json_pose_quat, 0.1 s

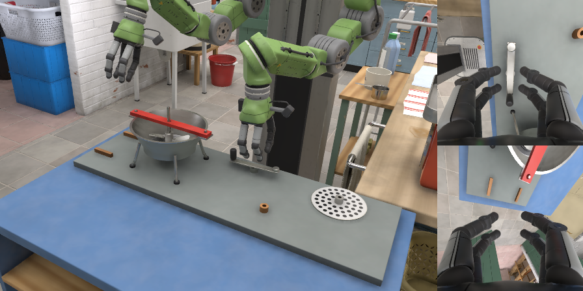R 511 -311 214, 37 -10 -92, 88 36 32, 38, tips 19 -27 146, 18 27 147, -18 26 146, -18 -26 147. L 472 96 82, -1 8 -100, 100 0 -1, 31, tips 19 24 146, 18 -24 146, -18 -24 147, -18 24 147. Base. Camera 1320 433 595, -77 -41 -48, -49 87 4
{"right": {"position": [0.511, -0.311, 0.214], "rotation": [0.187, 0.562, 0.803, 0.066], "gripper": 0.038, "thumb": [0.019, -0.027, 0.146], "index": [0.018, 0.027, 0.147], "middle": [-0.018, 0.026, 0.146], "ring": [-0.018, -0.026, 0.147]}, "left": {"position": [0.472, 0.096, 0.082], "rotation": [0.031, -0.707, -0.706, -0.023], "gripper": 0.031, "thumb": [0.019, 0.024, 0.146], "index": [0.018, -0.024, 0.146], "middle": [-0.018, -0.024, 0.147], "ring": [-0.018, 0.024, 0.147]}, "base": [0.000, 0.000, 0.000]}

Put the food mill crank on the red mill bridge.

{"right": {"index": [0.018, 0.027, 0.146], "ring": [-0.018, -0.026, 0.146]}, "left": {"position": [0.473, 0.092, 0.057], "rotation": [0.035, -0.707, -0.706, -0.027]}}
